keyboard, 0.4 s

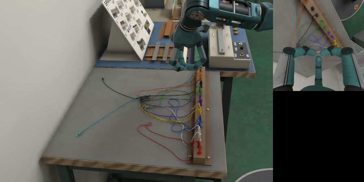R 126 535 947, -4 100 -5, 19 -4 -98, 13, tips 0 -16 135, 13 7 135, -12 7 135. Base. Camera 677, -3 54 84, 100 6 0

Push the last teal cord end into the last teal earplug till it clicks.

> a78 r53 s58 k3 q3 j3 thumb 0 0 2 index 1 0 2 middle -2 0 2
